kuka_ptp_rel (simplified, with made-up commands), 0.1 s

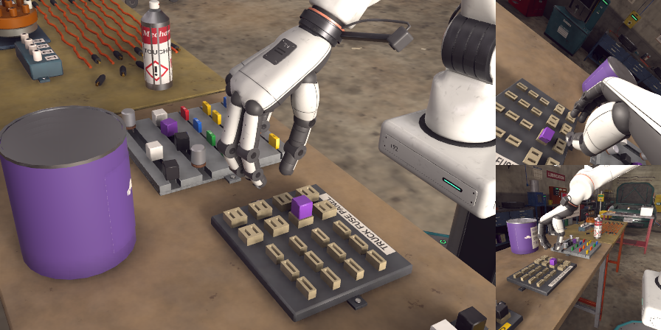R joints -13 -2 120 -27 30 20, 596 113 80, 2 -1 -100, 100 0 2, 31, tips 22 40 177, 34 92 178, 9 92 178, -14 57 93, -31 55 85. Torso joints 371. Base. Camera 1000 734 532, -43 -74 -52, -87 50 2

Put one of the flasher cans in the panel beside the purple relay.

PTP_REL {A1 3.28, A2 -0.19, A3 0.33, A4 4.88, A5 -1.61, A6 -6.16}
GRIP(30.6)
